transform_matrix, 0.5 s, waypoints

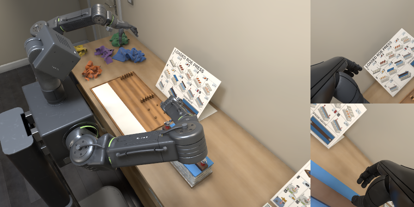R 510 -177 243, -7 -12 -99, 99 -10 -6, 24, tips 13 21 105, 20 57 105, 5 57 105, -8 34 56, -17 33 50. L 512 346 452, 20 -2 -98, -98 9 -20, 81, tips 13 10 103, 18 -89 104, 3 -90 105, -11 -90 102, -24 -88 86. Base. Camera 21 -649 1082, 39 58 -71, 83 -55 0
right matrix: 0.087 0.994 -0.074 0.510 0.988 -0.095 -0.123 -0.177 -0.129 -0.062 -0.990 0.243; gripper: 0.024; thumb: 0.013 0.021 0.105; index: 0.020 0.057 0.105; middle: 0.005 0.057 0.105; ring: -0.008 0.034 0.056; little: -0.017 0.033 0.050
left matrix: -0.097 -0.976 0.196 0.512 -0.995 0.095 -0.022 0.346 0.003 -0.197 -0.980 0.452; gripper: 0.081; thumb: 0.013 0.010 0.103; index: 0.018 -0.089 0.104; middle: 0.003 -0.090 0.105; ring: -0.011 -0.090 0.102; little: -0.024 -0.088 0.086
base: 0.000 0.000 0.000

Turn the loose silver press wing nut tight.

right matrix: -0.535 0.842 0.070 0.499 0.830 0.540 -0.140 -0.078 -0.156 -0.017 -0.988 0.227; gripper: 0.023; thumb: 0.013 0.022 0.104; index: 0.020 0.058 0.105
